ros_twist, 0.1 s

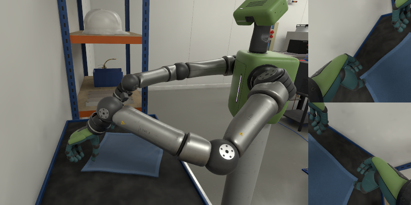R 679 192 47, 0 0 -100, 98 21 0, 32, tips 15 23 124, 21 71 125, 4 70 125, -12 71 122, -27 73 109. L 671 408 45, 0 -1 -100, -99 13 0, 33, tips 15 -23 124, 21 -70 125, 4 -70 125, -12 -71 122, -27 -73 109. Camera 381 948 464, 11 -93 -35, -99 -13 3

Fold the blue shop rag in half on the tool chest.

right_twist: {linear: {x: 0.003, y: 0.002, z: -0.005}, angular: {x: 0.00, y: 0.00, z: 0.00}}
right_gripper: {position: 0.032}
right_thumb: {thumb_x: 0.000, thumb_y: 0.000, thumb_z: 0.000}
right_index: {index_x: 0.000, index_y: 0.000, index_z: 0.000}
right_middle: {middle_x: 0.000, middle_y: 0.000, middle_z: 0.000}
right_ring: {ring_x: 0.000, ring_y: 0.000, ring_z: 0.000}
right_little: {little_x: 0.000, little_y: 0.000, little_z: 0.000}
left_twist: {linear: {x: 0.000, y: 0.000, z: 0.000}, angular: {x: 0.00, y: 0.00, z: 0.00}}
left_gripper: {position: 0.032}
left_thumb: {thumb_x: 0.000, thumb_y: 0.000, thumb_z: 0.000}
left_index: {index_x: 0.000, index_y: 0.000, index_z: 0.000}
left_middle: {middle_x: 0.000, middle_y: 0.000, middle_z: 0.000}
left_ring: {ring_x: 0.000, ring_y: 0.000, ring_z: 0.000}
left_little: {little_x: 0.000, little_y: 0.000, little_z: 0.000}
